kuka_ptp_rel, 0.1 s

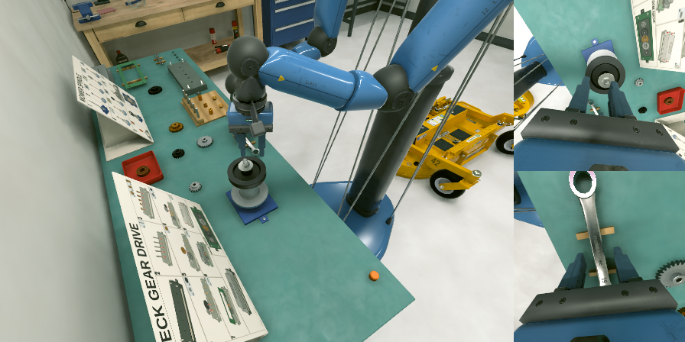R joints 10 0 82 0 -83 81, 424 -277 26, 0 0 -100, 100 -1 0, 50. L joints -22 23 93 0 -113 -98, 535 33 251, 4 -2 -100, 86 -50 4, 34. Torso joints 845. Base. Camera 720 439 673, -28 -60 -75, -87 49 -7

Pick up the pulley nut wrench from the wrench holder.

R: PTP_REL {A1 0.03, A2 0.45, A3 -1.05, A4 0.02, A5 0.21, A6 -0.14}
R: GRIP(10.3)
L: PTP_REL {A1 2.28, A2 -2.98, A3 3.66, A4 -0.23, A5 0.01, A6 7.28}
L: GRIP(43.4)
